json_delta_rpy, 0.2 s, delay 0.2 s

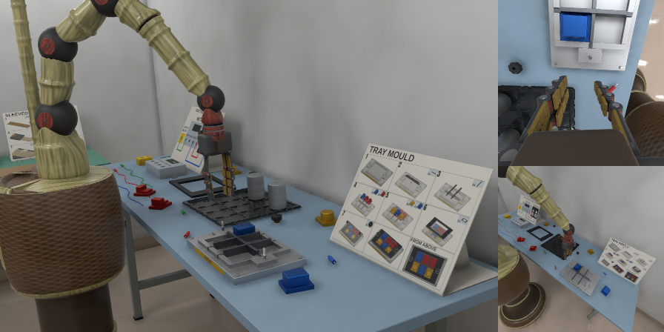R 458 -293 941, 1 0 -100, -98 -19 -1, 49. Base. Camera -10 -1777 1376, 35 91 -23, 93 -37 -7

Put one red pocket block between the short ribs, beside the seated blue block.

{"arm": {"position": {"x": -15.2, "y": 51.3, "z": -0.1}, "rotation": {"roll": 0.0, "pitch": 0.0, "yaw": 4.4}}}
